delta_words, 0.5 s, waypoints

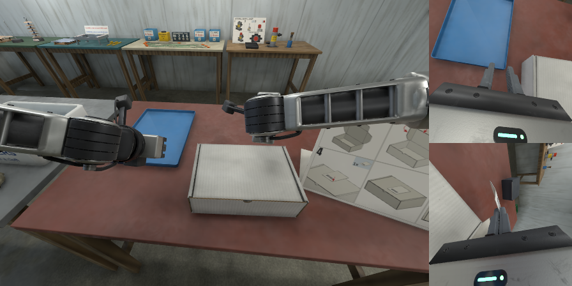R 152 258 383, 34 55 76, 8 -83 56, 0. L -162 305 318, 7 72 69, 99 2 -12, 26. Base. Head 3 42. Camera 441, 0 67 74, 100 0 0

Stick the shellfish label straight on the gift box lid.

R left 62 near 102 tipnear 2 ccw 6 L right 0 B500500500
